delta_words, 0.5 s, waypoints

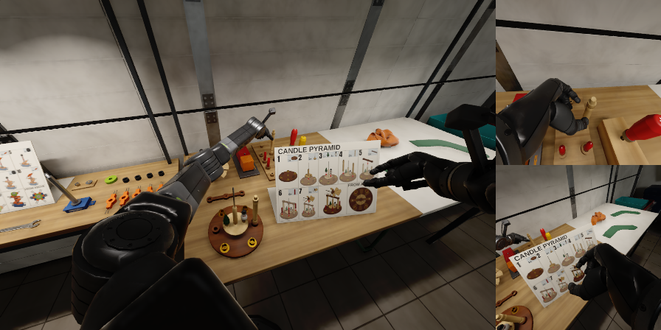R 289 269 279, -46 77 45, 70 0 71, 21, tips 15 21 124, 15 72 126, 6 44 75, -10 40 66, -21 39 59. L 113 459 799, 61 74 29, 42 0 -91, 21, tips 15 -21 124, 15 -72 125, 6 -43 74, -10 -40 66, -21 -39 59. Base. Head 44 39. Camera 603, -1 64 77, 100 1 0

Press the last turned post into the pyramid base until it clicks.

R right 1 tipaway 0 open 1t500500500i500500500m500500500r500500500l500500500 L right 20 down 23 away 8 tipaway 0 close 7t500494500i500503500m500499500r500501499l500500499 B500500500
